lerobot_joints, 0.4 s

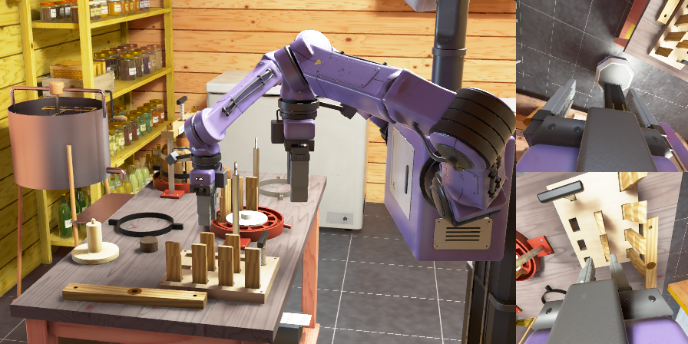R joints 131 18 37 90 -25 -73 -104, 539 -134 151, 0 -1 -100, 25 97 -1, 30. L joints 161 56 52 121 -9 -117 93, 361 221 341, 0 0 -100, 0 -100 0, 94. Torso joints 701. Base. Camera 446 1388 712, -1 -96 -28, -100 1 0
{"right_j1.pos": 130.9, "right_j2.pos": 17.7, "right_j3.pos": 37.4, "right_j4.pos": 90.0, "right_j5.pos": -24.8, "right_j6.pos": -72.8, "right_j7.pos": -103.6, "right_grip.pos": 32, "left_j1.pos": 161.2, "left_j2.pos": 56.3, "left_j3.pos": 51.7, "left_j4.pos": 121.0, "left_j5.pos": -9.0, "left_j6.pos": -116.8, "left_j7.pos": 92.7, "left_grip.pos": 100, "t1.pos": 700.6, "forward.pos": 0.0, "left.pos": 0.0, "turn_left.pos": 0.0}

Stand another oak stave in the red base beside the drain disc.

{"right_j1.pos": 128.7, "right_j2.pos": 16.5, "right_j3.pos": 38.4, "right_j4.pos": 89.2, "right_j5.pos": -26.2, "right_j6.pos": -71.2, "right_j7.pos": -105.6, "right_grip.pos": 32, "left_j1.pos": 161.2, "left_j2.pos": 56.4, "left_j3.pos": 51.7, "left_j4.pos": 121.0, "left_j5.pos": -9.0, "left_j6.pos": -116.9, "left_j7.pos": 92.7, "left_grip.pos": 100, "t1.pos": 700.6, "forward.pos": 0.0, "left.pos": 0.0, "turn_left.pos": 0.0}
